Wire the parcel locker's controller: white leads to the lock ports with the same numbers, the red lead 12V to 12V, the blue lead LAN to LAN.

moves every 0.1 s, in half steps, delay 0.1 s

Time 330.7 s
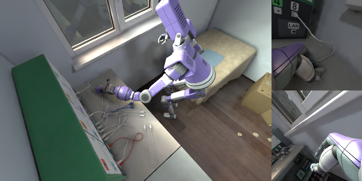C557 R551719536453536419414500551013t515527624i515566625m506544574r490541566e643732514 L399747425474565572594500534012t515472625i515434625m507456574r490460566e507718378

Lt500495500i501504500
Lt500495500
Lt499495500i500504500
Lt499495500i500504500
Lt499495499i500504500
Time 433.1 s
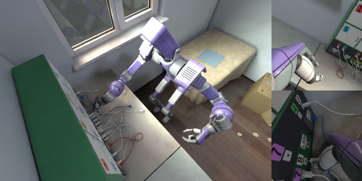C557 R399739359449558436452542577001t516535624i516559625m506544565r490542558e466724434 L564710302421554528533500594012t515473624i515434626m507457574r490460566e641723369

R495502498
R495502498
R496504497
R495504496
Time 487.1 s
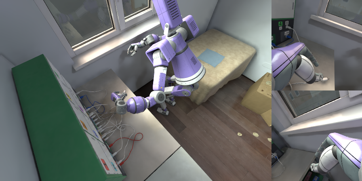C557 R475708489448554434421500562012t515528624i515566625m506544574r490541566e553726555 L455718390528564571593500464012t515473624i515434626m507457574r490460566e528712372

B498497479
B499498487
hold
hold
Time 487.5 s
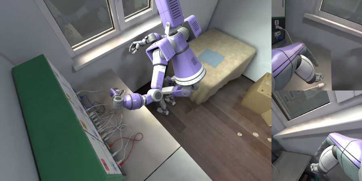C557 R477708495444554437425500566012t515528624i515566625m506544574r490541566e561726557 L452718397532564570591500459012t515473624i515434626m507457574r490460566e523712376

R500500500
hold
hold
L501512502
L501528502
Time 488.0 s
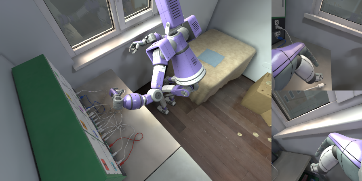C557 R477707495444554437425500566012t515528624i515566625m506544574r490541566e560726557 L452718397531564570591500459012t515473624i515434626m507457574r490460566e524712377

L500546504
L500560504
L500564504
L502566504
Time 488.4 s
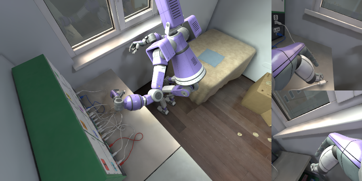C557 R477708495444554437425500566012t515528624i515566625m506544574r490541566e561726557 L452727398532564570591500459012t515473624i515434626m507457574r490460566e525715378

L501554502
L500536500
L500518500
L500506500
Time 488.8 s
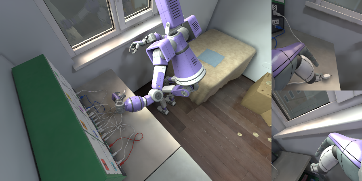C557 R477708495444554437425500566012t515528624i515566625m506544574r490541566e561726557 L452738398532564570591500459012t515473624i515434626m507457574r490460566e525719380

hold
hold
hold
L506504512500498500500
L514510524500496500500
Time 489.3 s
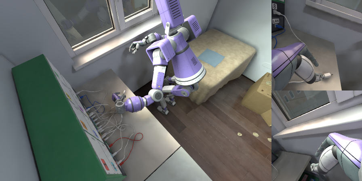C557 R477708495444554437425500566012t515528624i515566625m506544574r490541566e561726557 L452738398531564570591500459012t515473624i515434626m507457574r490460566e526720381

L521518537499492498500
L523524540500490500500
L519528533500494500500
L510528520
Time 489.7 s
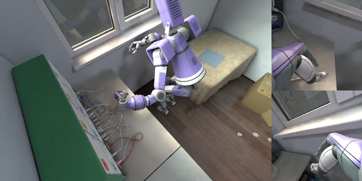C557 R477708495444554437425500566012t515528624i515566625m506544574r490541566e561726557 L456742405528564571593500463012t515473624i515434626m507457574r490460566e533724383

L504522507
L501518502
L501512502
L500504500
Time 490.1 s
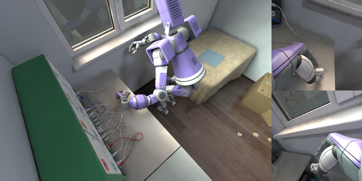C557 R477708495444554437425500566012t515528624i515566625m506544574r490541566e561726557 L457747408528564571593500464012t515473624i515434626m507457574r490460566e535726385

hold
hold
Lt500498500i500504500
Lt500496500i501506500
Li501506500
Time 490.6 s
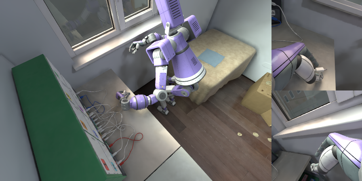C557 R477708495444554437425500566012t515528624i515566625m506544574r490541566e561726557 L457747408528564571593500464012t515472624i515435626m507457574r490460566e535727385

Lt500496500i501507500
Lt499496500i500506500
Li500507499
Lt500499500i500503499
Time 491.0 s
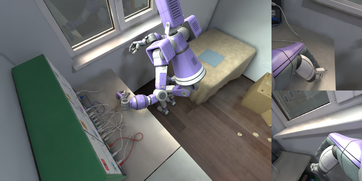C557 R477708495444554437425500566012t515528624i515566625m506544574r490541566e561726557 L457747408528564571593500464003t515468624i516443626m507456574r490460566e535727385

Lt501494498i502508497m500500499r500500499
Lt501488496i502512495m500500497r500500497
Lt501485495i502514494
Lm500500497r500500497
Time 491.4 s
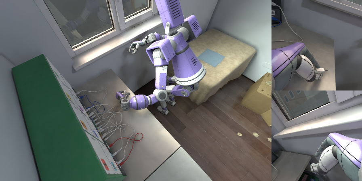C557 R477708495444554437425500566012t515528624i515566625m506544574r490541566e561726557 L457747408528564571593500464002t515467624i516445625m507456572r490460564e535727385

Lt502486496m500500497r500500497
Li502514495m500500497
Lm500500497r500500497
hold
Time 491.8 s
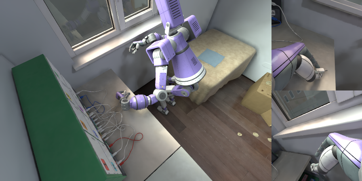C557 R477708495444554437425500566012t515528624i515566625m506544574r490541566e561726557 L457747408528564571593500464001t515467624i516445625m507456569r490460561e535727385

L500498500m500500497r500499497
L500488500500498500500
L497476499498496501500
L492470497496488497500m500500497r500499498
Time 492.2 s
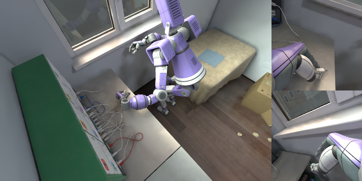C557 R477708495444554437425500566012t515528624i515566625m506544574r490541566e561726557 L457746408527564572594500465001t515467624i516445625m507456566r490459558e536726385

L486468498495478496500
L480470497495470496500
L477476494493466495500m500499499r500499499
L477480494492464493500
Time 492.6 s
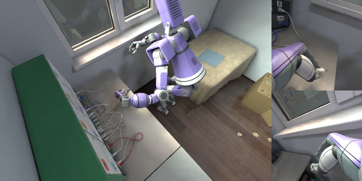C557 R477708495444554437425500566012t515528624i515566625m506544574r490541566e561726557 L454739407517566573598496481001t515467624i516445625m507456563r490458556e539725384

L476482497494462492500
L476484497495462494500
L477486494495462494500
L477488494495462491500
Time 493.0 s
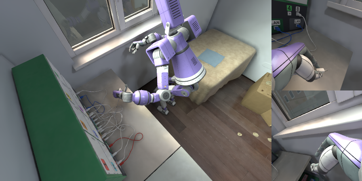C557 R477708495444554437425500566012t515528624i515566625m506544574r490541566e561726557 L448736406501570572599490509002t515467624i516445625m507455563r490457556e542724383

L478490496497462490500
L479490497497464490500
L479490497497462490500
L477490498498462492500
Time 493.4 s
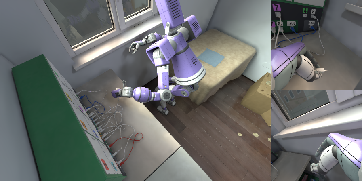C557 R477708495444554437425500566012t515528624i515566625m506544574r490541566e561726557 L443734405488572569593485532002t515467624i516445625m507455563r490457556e542723382

L476492497498462492500
L478492496497464490500
L479492497499464489500
L477490498500462491500
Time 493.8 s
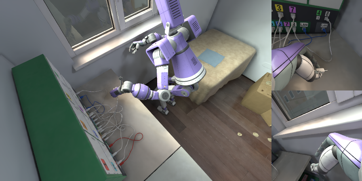C557 R477708495444554437425500566012t515528624i515566625m506544574r490541566e561726557 L438732404475574563580479556002t515467624i516445625m507455563r490457556e539722382

L474492497502462490500
L474490497502464490500
L473490496502462490500
L471490497502462490500
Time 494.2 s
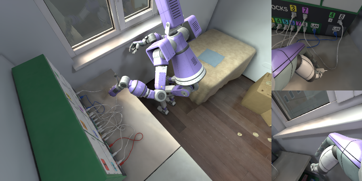C557 R477708495444554437425500566012t515528624i515566625m506544574r490541566e561726557 L432730403463576554558473577002t515467624i516445625m507455563r490457556e529721381

L469490496504462491500
L464488496504464491500
L461486493504464491500
L449482492503462496500
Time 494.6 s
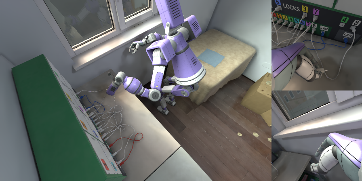C557 R477708495444554437425500566012t515528624i515566625m506544574r490541566e561726557 L424728401455577545533468589002t515467624i516445625m507455563r490457556e516717382

L442480491504462503500t503486495i502513495
L443482493503464505500
L449484492502464508500
L454486494500462509500
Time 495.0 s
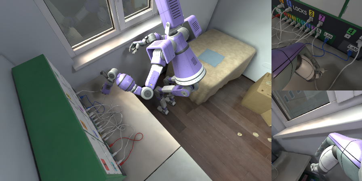C557 R477708495444554437425500566012t515528624i515566625m506544574r490541566e560726557 L414724399445576535511465593002t515466624i516444626m507455563r490457556e506714383

L460486496498462510500e455468509
L461488498498462510500
L460490496500462509500
L462492495499464507500
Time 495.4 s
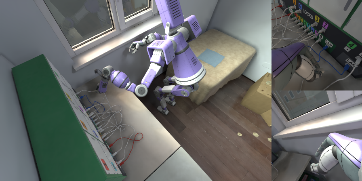C557 R477707495444554437425500566012t515528624i515566625m506544574r490541566e561726557 L404721398432572517487466593002t516466624i516444626m507455563r490457556e496707386

L462492495497464508500
L461492493497464508500
L458494492497464508500
L459496490497464508500e451454532
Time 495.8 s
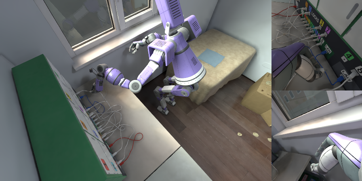C557 R477708495444554437425500566012t515528624i515566625m506544574r490541566e561726557 L395720396426568497465466587002t516466624i516444626m507455563r490457556e486699390

L461498484496466506500e456482545
L460500482496470506500e457510560
L456506484496474506500e458520571
L461508486496480505500
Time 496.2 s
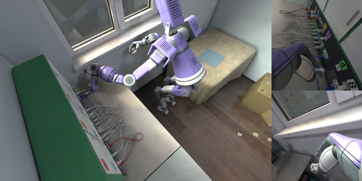C557 R477708495444554437425500566012t515528624i515566625m506544574r490541566e560726557 L385719391427563475444465575002t516466624i516444626m507455563r490457556e474696403

L469508487496488502500
L479506490
L491504496
hold
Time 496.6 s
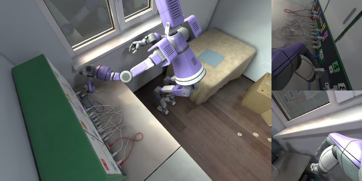C557 R477707495444554437425500566012t515528624i515566625m506544574r490541566e560726557 L380720388428562468439466571002t516466624i516444626m507455563r490457556e470696410

hold
L500500500
L495498496499502498500
L493496490499504498500
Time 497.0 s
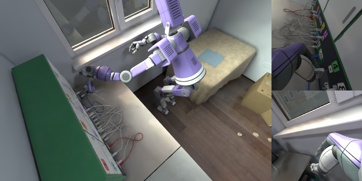C557 R477708495444554437425500566012t515528624i515566625m506544574r490541566e561726557 L379720387428562468439466572002t516466624i516444626m507455563r490457556e470696410

L491496491499504498500
L495498494
L496502497
L496504497
